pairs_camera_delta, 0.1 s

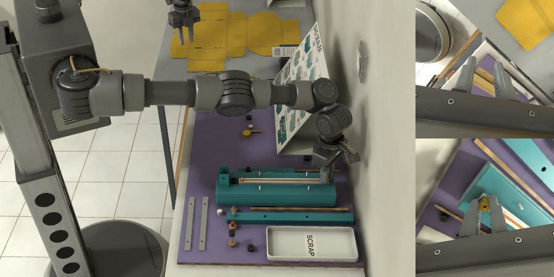R 345 111 1491, 6 76 65, -66 51 -54, 15. L -82 -377 1961, 6 76 65, 90 -33 30, 28. Base. Camera 1973, -6 -76 -65

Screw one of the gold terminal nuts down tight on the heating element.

R: position x=-1 y=-1 z=+0 grip=+10 | L: position x=-1 y=+0 z=+0 rotation rx=+0.0 ry=+0.0 rz=-0.1 | base forward=+0 left=+0 turn_left=+0.0
